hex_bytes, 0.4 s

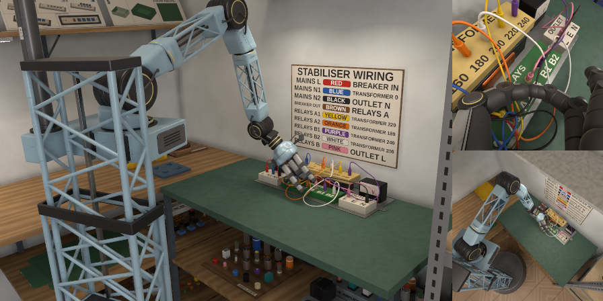R 299 595 1547, 65 70 -29, -28 -13 -95, 0, tips 0 -9 156, 30 101 173, 0 7 159, -30 100 174. Camera 1505, -1 29 96, 100 5 0

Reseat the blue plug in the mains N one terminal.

8448157A3800800800FFF80080C7FB8007D28158007EF8018007EA80D
